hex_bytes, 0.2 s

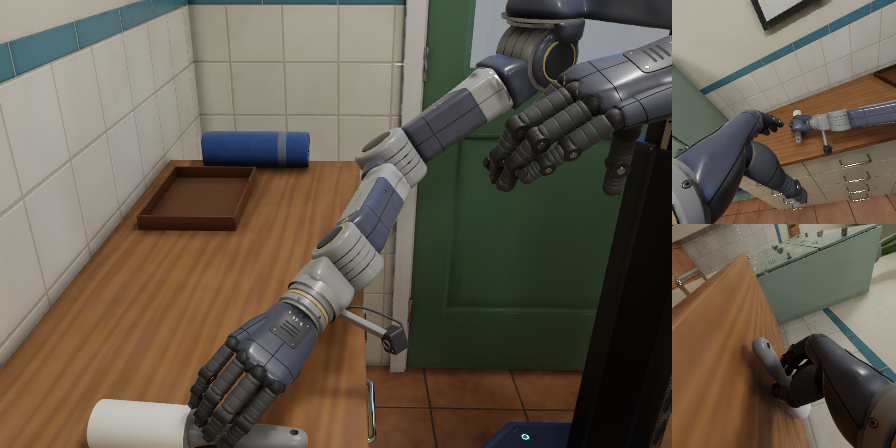R -112 457 458, -61 73 -31, -10 -45 -89, 20, tips 15 28 125, 21 64 125, 4 63 125, -12 59 122, -28 64 110. L 192 187 487, -27 94 20, 96 23 18, 96, tips 15 12 123, 21 -106 124, 4 -106 125, -13 -107 122, -28 -104 102. Camera 487, 0 44 90, 100 0 0

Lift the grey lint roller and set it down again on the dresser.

8028007F981980E81CF9D8168D77B17F479D7E78007C77EF800800800800800800800800800800800800000800800800800800800800800800800800800800800800
